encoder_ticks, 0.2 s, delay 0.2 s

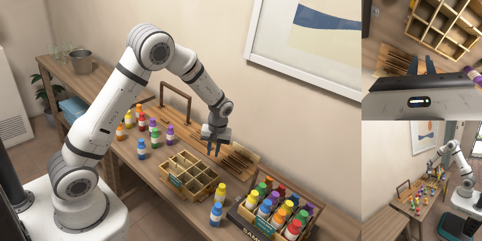R joints 11 32 107 0 41 -46, 568 -97 91, 1 0 -100, -57 82 0, 20. Torso joints 512. Base. Camera -86 -542 793, 58 57 -58, 73 -69 6
2172,2407,3265,2051,2515,1528,20,512,0,0,2048

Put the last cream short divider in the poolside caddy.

2176,2516,3050,2051,2620,1201,20,512,0,0,2048
